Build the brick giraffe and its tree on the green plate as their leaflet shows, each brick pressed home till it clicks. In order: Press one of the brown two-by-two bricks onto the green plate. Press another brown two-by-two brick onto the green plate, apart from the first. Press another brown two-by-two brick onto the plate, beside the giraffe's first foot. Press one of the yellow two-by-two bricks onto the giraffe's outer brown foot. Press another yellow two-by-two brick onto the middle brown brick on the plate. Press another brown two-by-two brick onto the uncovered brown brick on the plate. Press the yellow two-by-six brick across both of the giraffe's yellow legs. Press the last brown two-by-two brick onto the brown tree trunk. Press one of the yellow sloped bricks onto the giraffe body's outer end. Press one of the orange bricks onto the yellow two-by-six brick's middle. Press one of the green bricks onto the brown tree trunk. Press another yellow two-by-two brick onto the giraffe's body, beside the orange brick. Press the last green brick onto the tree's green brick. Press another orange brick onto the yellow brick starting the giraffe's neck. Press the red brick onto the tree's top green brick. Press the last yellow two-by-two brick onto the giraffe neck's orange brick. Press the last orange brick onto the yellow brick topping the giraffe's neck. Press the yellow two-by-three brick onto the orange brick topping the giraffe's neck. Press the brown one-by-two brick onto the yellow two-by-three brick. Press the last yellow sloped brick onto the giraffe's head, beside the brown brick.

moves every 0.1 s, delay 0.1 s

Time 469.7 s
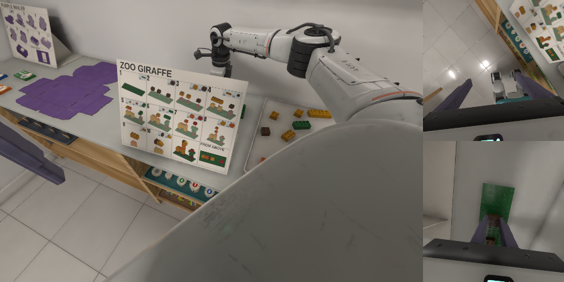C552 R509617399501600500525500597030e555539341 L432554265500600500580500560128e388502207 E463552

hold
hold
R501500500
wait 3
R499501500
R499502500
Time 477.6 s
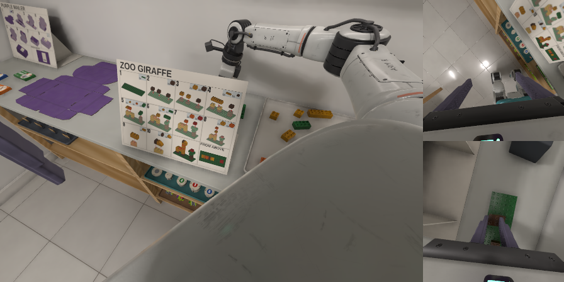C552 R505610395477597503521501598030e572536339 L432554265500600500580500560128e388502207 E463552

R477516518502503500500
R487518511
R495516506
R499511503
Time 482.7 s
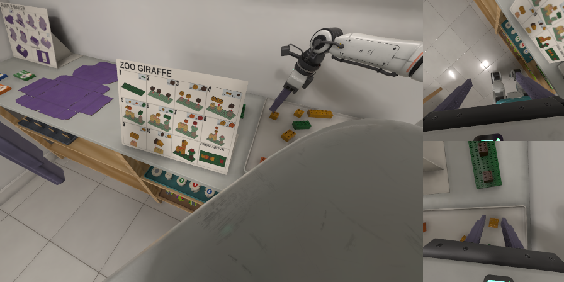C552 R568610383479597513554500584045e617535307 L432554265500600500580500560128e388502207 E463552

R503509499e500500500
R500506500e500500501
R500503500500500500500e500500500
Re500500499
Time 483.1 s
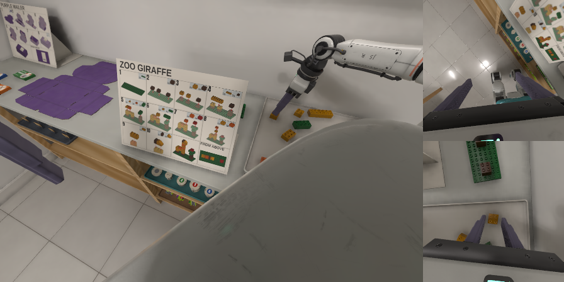C552 R571614382480597513555500583045e617535307 L432553265500600500580500560128e388502207 E463552

hold
hold
R500504500
R500509500
R500512499
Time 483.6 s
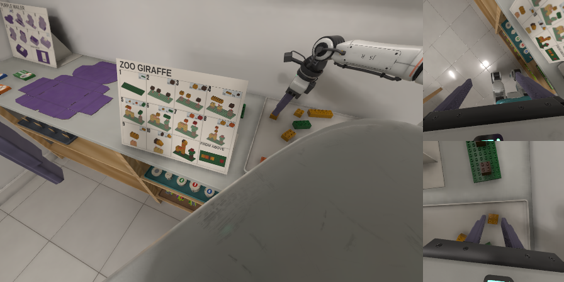C551 R571614382480597513555500583045e617535307 L432553265500600500580500560128e388502207 E463552

R500513499
R500510500
R500506501
hold
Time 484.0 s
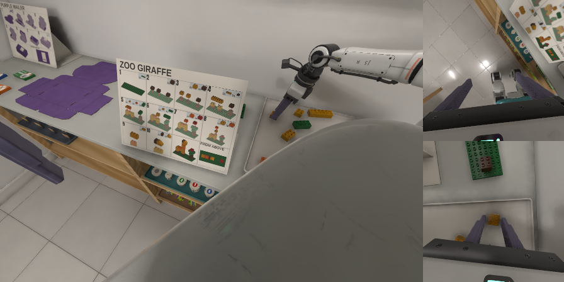C551 R571619382480597513555500583045e617535308 L432553265500600500580500560128e388502207 E463552

hold
R500500500500500500475
hold
hold
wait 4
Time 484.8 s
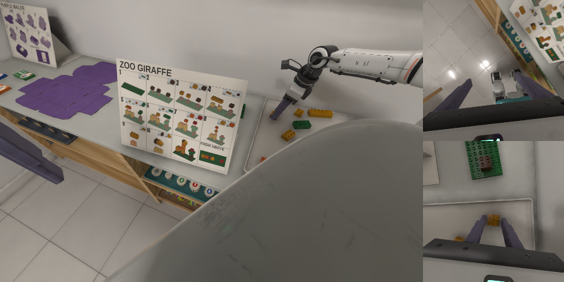C551 R571620382480597513555500583042e617535308 L432553265500600500580500560128e388502207 E463552

hold
R500499500
R499494500
R495488501
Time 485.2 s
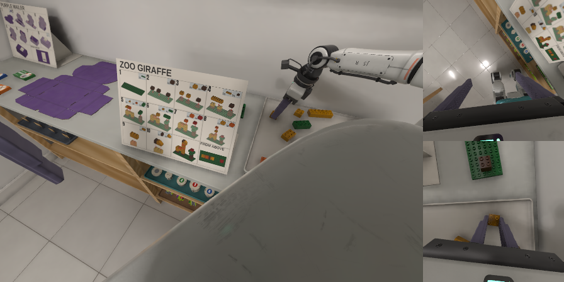C552 R571620382480597513555500583031e617535308 L432553265500600500580500560128e388502207 E463552

R485483504500498500500
R473481508500496500500
R462481511500495500500
R455484513500495500500
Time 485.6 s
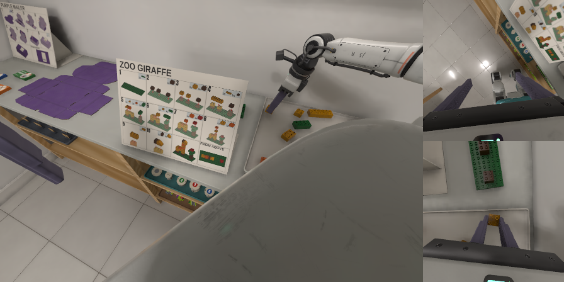C551 R562612384479597512552500585031e615535310 L432553265500600500580500561128e388502207 E463552

R452487514500495500500e475498528
R451489515500494500500e471495528 Le500498500
R451492515501494500500e468495528
R451494515501494500500
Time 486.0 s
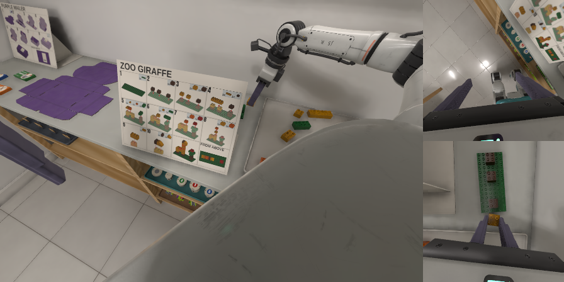C551 R541607390479597510544500590031e603535322 L432554265500600500580500561128e388502207 E463552

R451497514500494500500
R451498514500494500500
R450500514501494501500
R450502514501494501500
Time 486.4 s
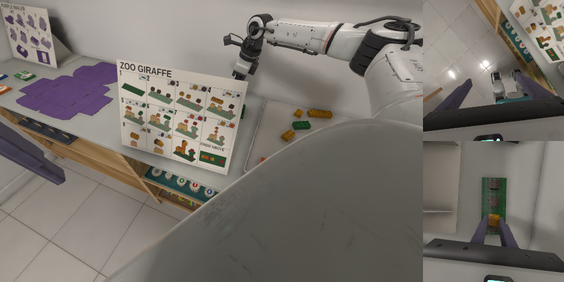C552 R520606396478597508536501593031e587534334 L432554265500600500580500561128e388502207 E463552

R453505514501494500500
R456508513501495500500
R463510511501496500500
R472512508501497500500
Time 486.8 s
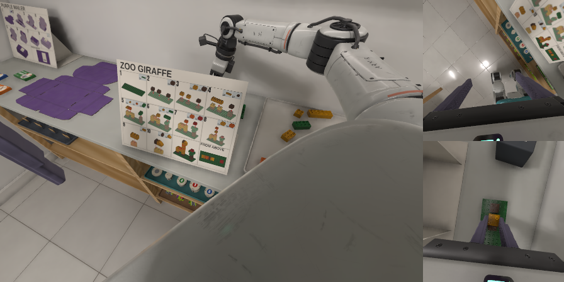C552 R500609402477597506528501596031e566536340 L432554265500600500580500560128e388502207 E463552

R484512505
R493510503501499501500
R498506502
hold
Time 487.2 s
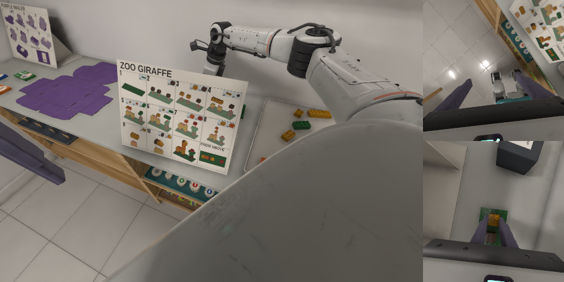C551 R494613404477597506525500597031e556539341 L432554265500600500580500560128e388502207 E463552

hold
R500500500
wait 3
R500501500
R500502500500500499500
R499503500
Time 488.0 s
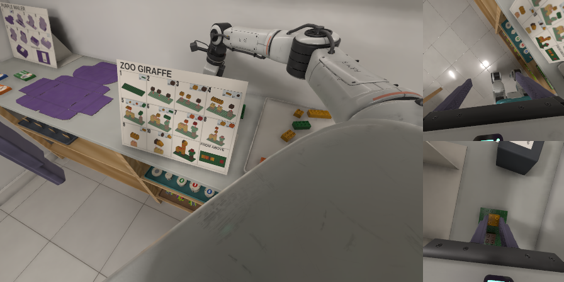C551 R493614404476597506525500597031e556539341 L432554265500600500580500560128e388502207 E463552

R500505500
R500507500
R501509500
R501513500
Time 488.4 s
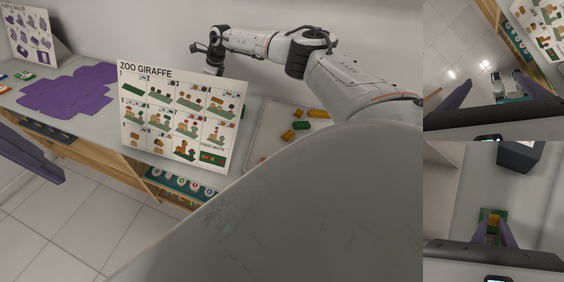C551 R493615404477597506525500597031e555540341 L432554265500600500580500560128e388502207 E463552

R501515500
R501514500
hold
hold
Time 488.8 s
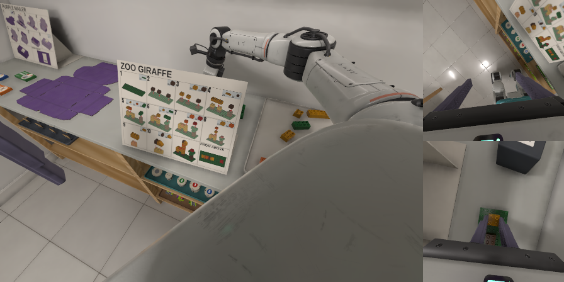C551 R493616405476597507525500597031e554541342 L432554265500600500580500560128e388502207 E463552

R501508500
R500504500499500499512
R500503500
hold
hold
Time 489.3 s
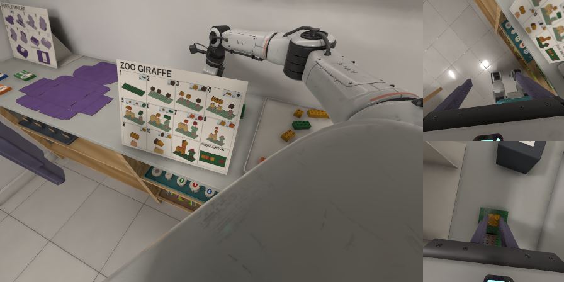C551 R493616404477597506525500597034e554540341 L432554265500600500580500561128e388502207 E463552

R501499500
R503493499
R507487499
R518484497500502499500
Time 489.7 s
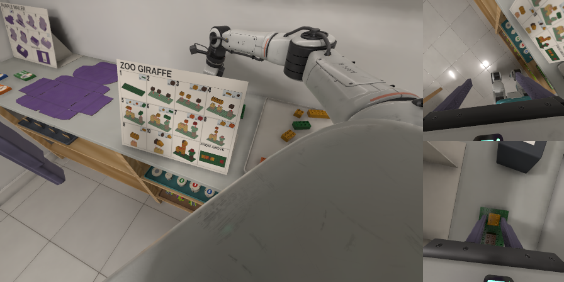C552 R494615404477597506525500597043e555540341 L432554265500600500580500560128e388502207 E463552

R529483495499504498500
R540485493499506498500e537487495 Le500500499
R547488491499506497500
R551491490498506497500
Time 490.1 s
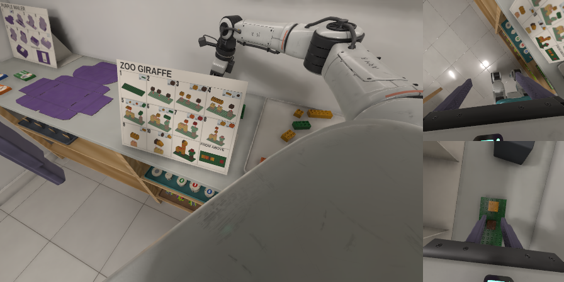C552 R505608402480598507531500595043e567535340 L432554265500600500580500560128e388502206 E463552

R551493491498507497500
R552495492498507497500
R552496491498507496503
R552497491498507496500
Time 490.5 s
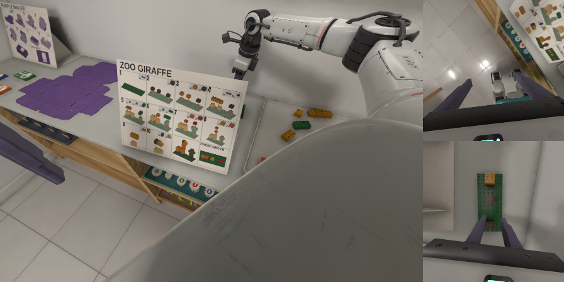C552 R528605398485599507540500592043e585533334 L432554265500600500580500560128e388502206 E463552

R551499491498506497500
R551500491498506497500
R552501491498507497500
R552502490498507497500
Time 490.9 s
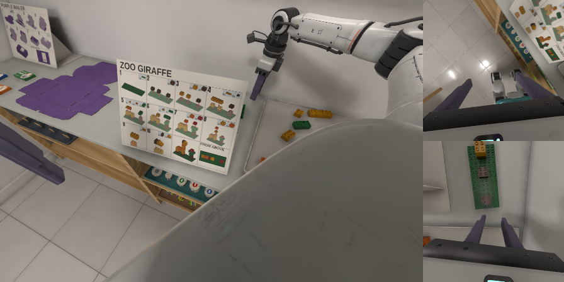C552 R550604394490599506549500587046e598533327 L432554265500600500580500560128e388502206 E463552

R551503490497507497500
R551505491497507497500
R551506491498507497500
R550508491498506497500
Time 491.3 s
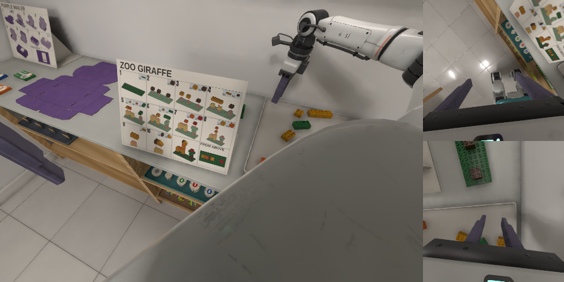C551 R573605390495600503558501581046e607534319 L432554265500600500580500560128e388502206 E463552

R547510491498506497500
R539512493498505497500
R531513494498504498500
R520512496499503499500
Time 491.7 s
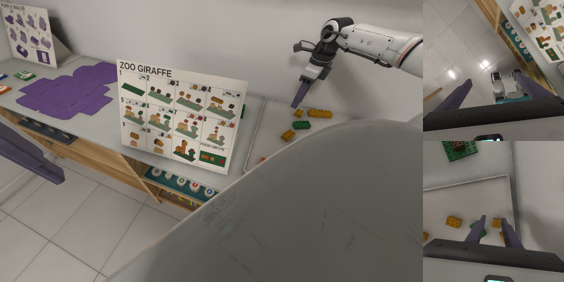C551 R593610387499600501565500576046e612535313 L432554265500600500580500560128e388502206 E463552

R511511498500502499500
R504509499
R501506500
hold
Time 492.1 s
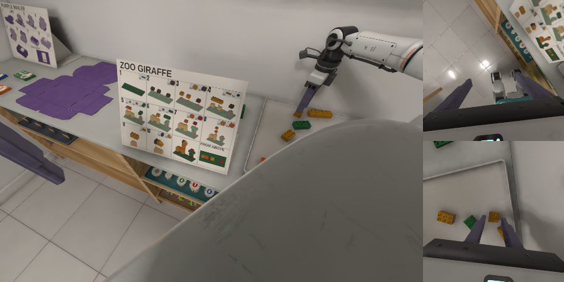C551 R599614385500600500567500574046e613535312 L432554265500600500580500560128e388502206 E463552

hold
hold
R500504500500499500500
R500509500
R500512500
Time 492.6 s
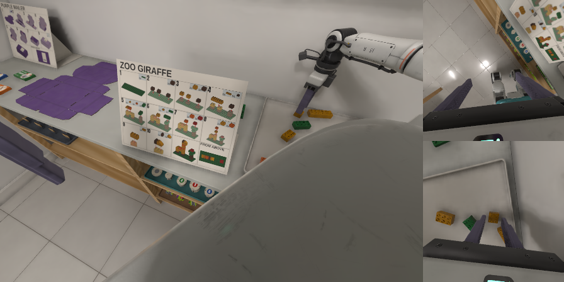C551 R599616385500600500567500574046e613535313 L432554265500600500580500560128e388502206 E463552

R500513500
R500510501
R500506500
R500502500
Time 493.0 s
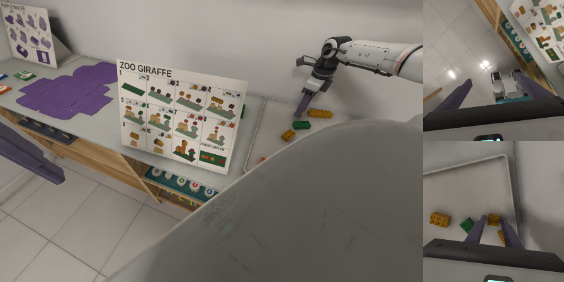C552 R599621385500600500567500574046e612536314 L432554265500600500580500560128e388502206 E463552

hold
R500500500500500500475
hold
hold
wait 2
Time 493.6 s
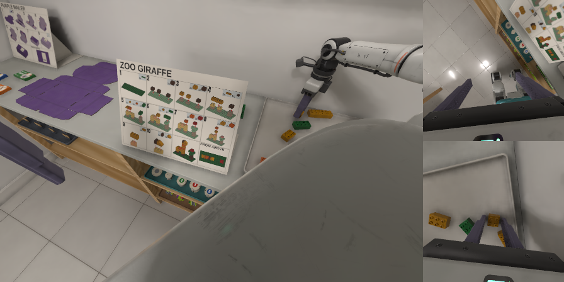C551 R599621385500600500567500574039e612536314 L432554265500600500580500560128e388502206 E463552

hold
R500499500
R498494500500499500500
R494489501
R484484503500498500500
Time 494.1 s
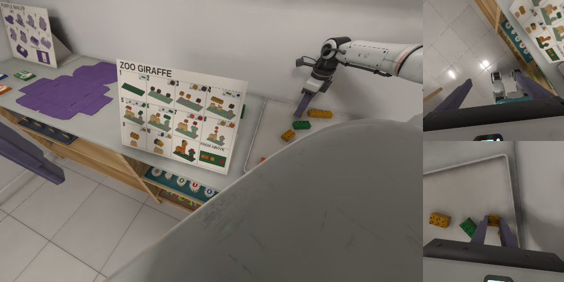C552 R599620385500600500566500575030e612536313 L432554265500600500580500560128e388502206 E463552

R473481505500496500500
R462482506500494500500
R454485507500493500500
R451488508500493500500
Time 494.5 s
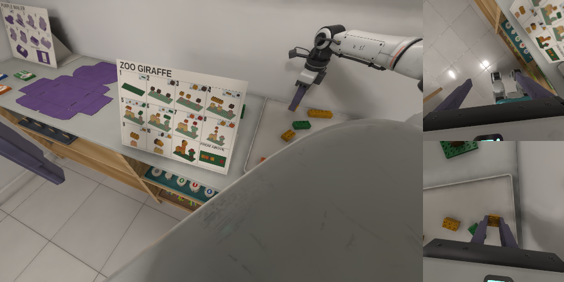C551 R588613387500600500562500578030e610535316 L432554265500600500580500560128e388502207 E463552

R451490508499493500500e478495521 Le500500500
R450491509499492500500e475493521
R449492509500492500500
R450496508500493500500
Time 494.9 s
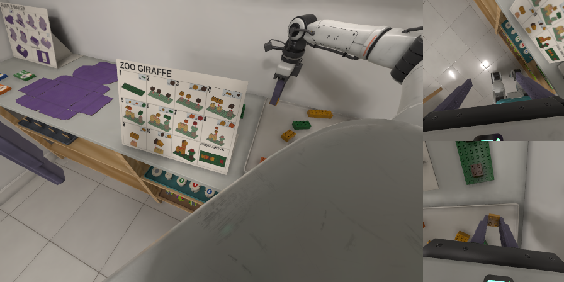C552 R566608391500600499553500585030e601534325 L432554265500600500580500560128e388502206 E463552

R450497508501493501500
R449498508501492501500
R449500509500492500500
R450502509500492500500
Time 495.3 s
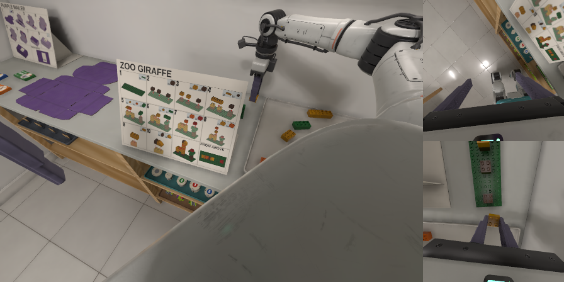C552 R544607394500600500543500590030e587533333 L432554265500600500580500560128e388502207 E463552

R450503508501493500500
R452505508501493501500
R455508508501493501500
R463511506500494500500
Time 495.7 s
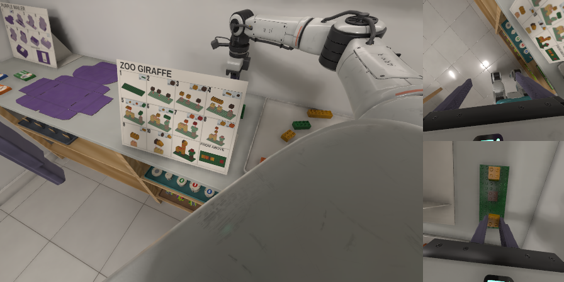C551 R522608398500600500532500595030e569534340 L432554265500600500580500560128e388502207 E463552

R472511505500496500500
R483511503501498500500
R491510502501499500500
R497506501
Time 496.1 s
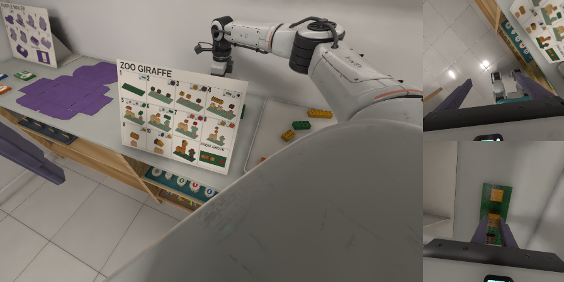C552 R510613400500600500526500597030e556537341 L432554265500600500580500560128e388502206 E463552

hold
hold
R501500500
hold
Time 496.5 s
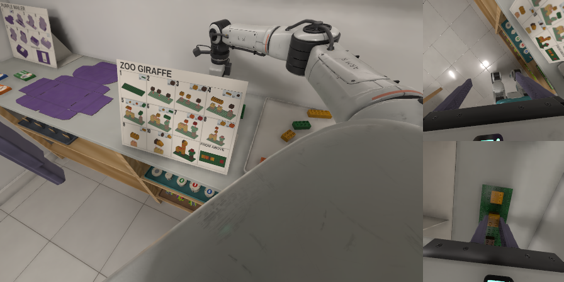C551 R509614400500600500526500597030e555537341 L432554265500600500580500560128e388502207 E463552

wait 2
R499501500
R499502500
R499503500500499500500
R500505500
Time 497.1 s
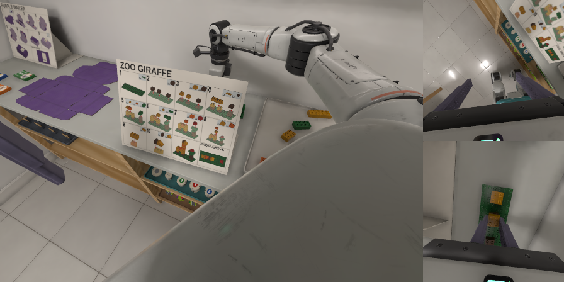C552 R509615400500600500526500597030e554538341 L432554265500600500580500561128e388502206 E463552

R500507500
R500509500
R500512500
R500513500
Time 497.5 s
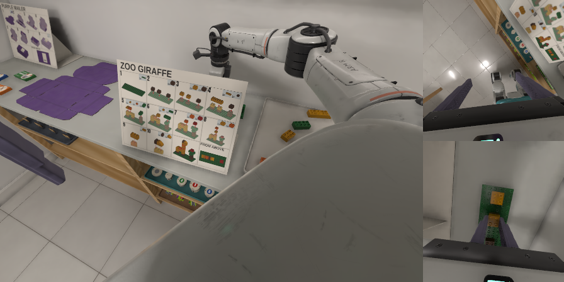C551 R508616400500600500525500597030e554538342 L432554265500600500580500560128e388502207 E463552

R500514500
hold
hold
R500508500
R500504500500500500512
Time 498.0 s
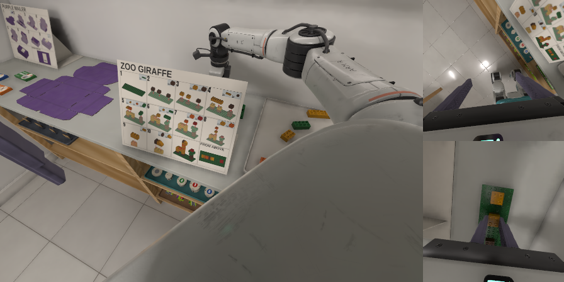C551 R508617401500600500525500597030e553539342 L432554265500600500580500560128e388502207 E463552

R500503500
hold
hold
R500499500
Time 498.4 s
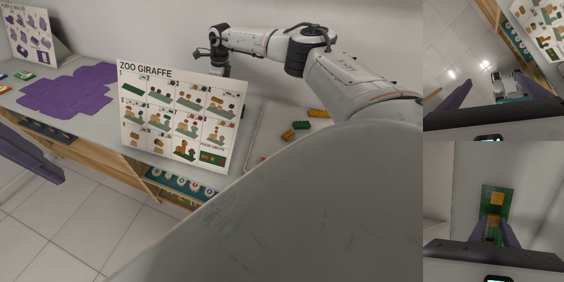C551 R508617400500600500525500597042e554539341 L432554265500600500580500560128e388502207 E463552

R501492499
R505485499
R516481495500499500500e523487499
R529480490500498500500e537485496
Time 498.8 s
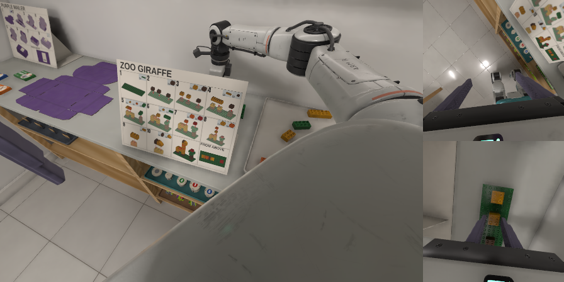C552 R509614400500600500525500597042e556537341 L432554265500600500580500560128e388502206 E463552

R541486485499497500500
R547492481499497500500
R549497479499497500500
R549499478500496500500
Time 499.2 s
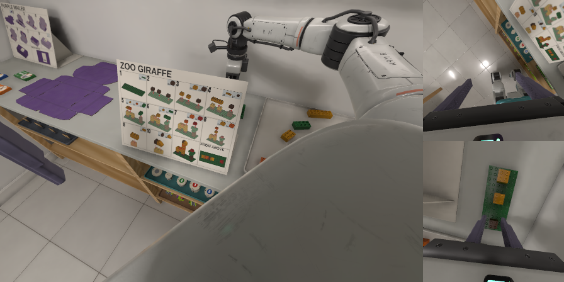C551 R526608394500600500521500598042e576533338 L432554265500600500580500560128e388502206 E463552

R549500477499496500500
R549501476499497500500
R548501475499497500500
R548501474499497500503
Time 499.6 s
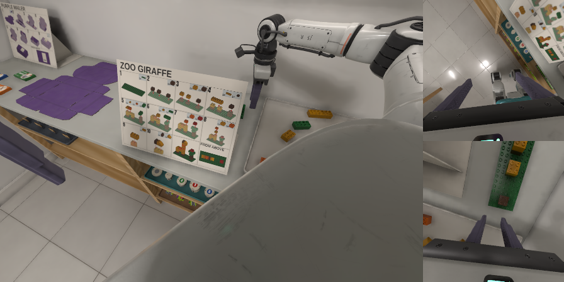C552 R547608384500600501516499599042e597534327 L432554265500600500580500560128e388502206 E463552

R547502473499496500500
R546502472499496500500
R545501471499497499500
R545501470499497499500e526507459
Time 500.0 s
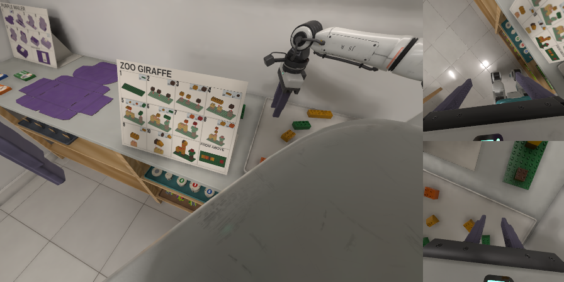C552 R568608372499600500510500599045e613535312 L432554265500600500580500561128e388502206 E463552

R545502469500497500500e524510457
R544502468499497500500e521509456
R543501467499496499500
R542501467499496499500
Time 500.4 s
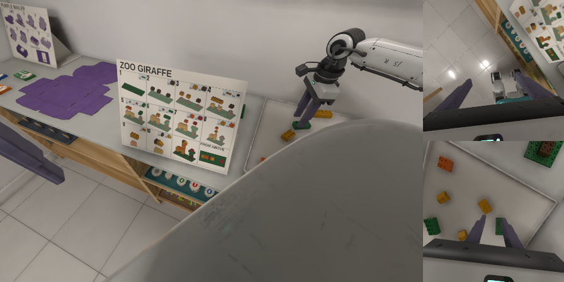C551 R587609359500600500506500600045e624538293 L432554265500600500580500560128e388502206 E463552

R542502466500497500500e511504453
R541502465500497500500e508504452
R539503464499497500500e504503456
R537504465499497499500e502500457
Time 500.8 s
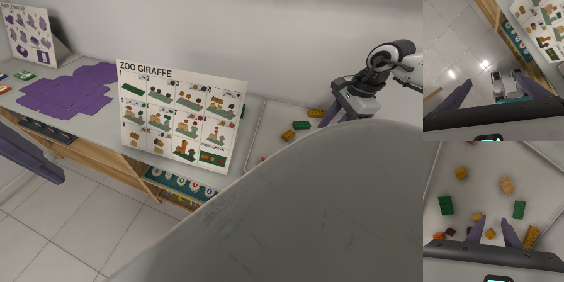C551 R606609344500600501500499600045e630540272 L432554265500600500580500560128e388502206 E463552

R532506470500497500500e499500464
R526506475499498500500e498501472 Le499501501
R517509483499499500500
R509511490499499499500
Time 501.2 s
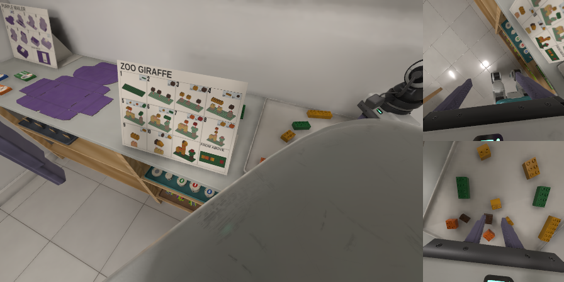C551 R620612331500600500496500600045e630541256 L432554265500600500580500561128e388503207 E463552

R504508496
R501505498
hold
R500501500
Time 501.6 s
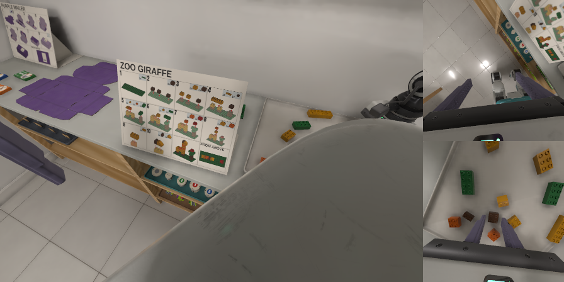C551 R622615328500600500495500600045e629541253 L432554265500600500580500561128e388503207 E463552

hold
hold
R501504500
R501509500
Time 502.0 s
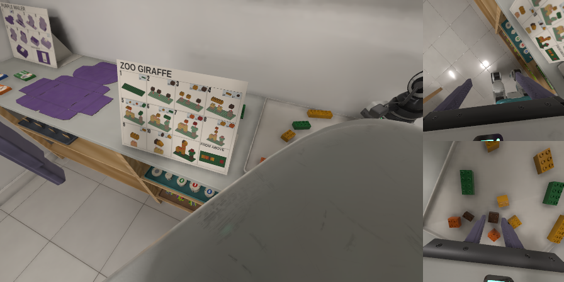C552 R622615328500600500495500600045e629541253 L432554265500600500580500560128e388503207 E463552

R500512500
R500512500
R500509500
R500506500e500504499
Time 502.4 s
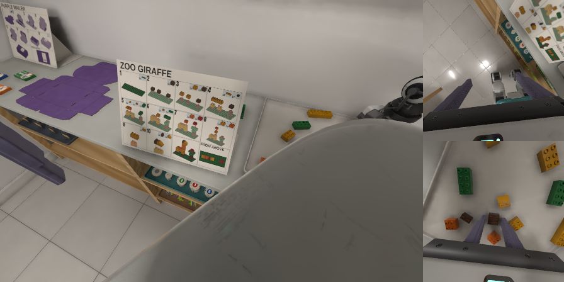C552 R622620328500600499495501600045e629541254 L432554265500600500580500560128e388503207 E463552

Re500504498
R500500500500500500475
hold
hold
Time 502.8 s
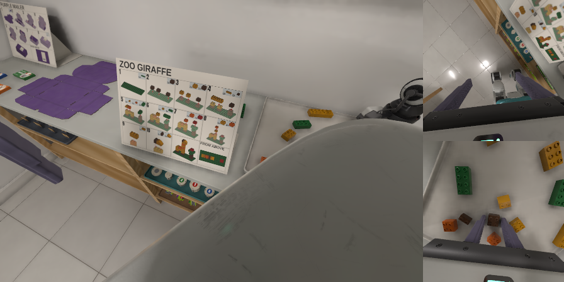C552 R622620328500600500495500600045e629541254 L432553265500600500580500560128e388502207 E463552

hold
hold
hold
hold
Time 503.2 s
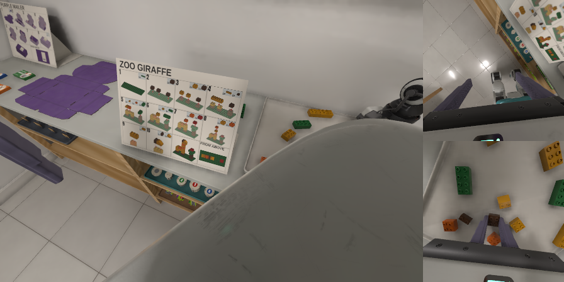C552 R622620328500600500495500600030e629541254 L432553265500600500580500560128e388502207 E463552

R499494501
R497487502
R490480507500501500500
R482476513500502500500e501498514
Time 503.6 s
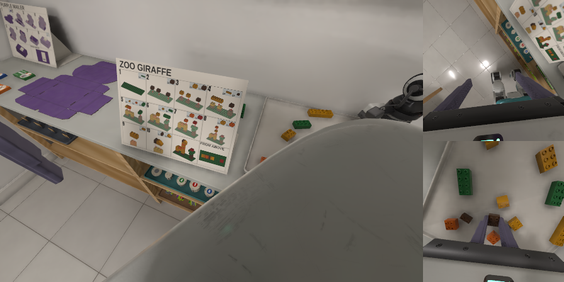C551 R621617328500600500496500600030e629540254 L432553265500600500580500560128e388502207 E463552

R472478520500503500500e502498523
R464482527500503500500e502499532
R460487529500503500500
R459490531500504501500
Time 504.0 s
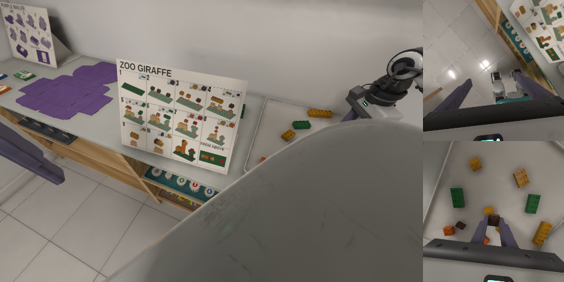C552 R608608338501600500500500600030e630540264 L432554265500600500580500561128e388503207 E463552

R459493530500504501500
R459494530501504500500e491500544
R459496530501504500500
R459497531500504501500
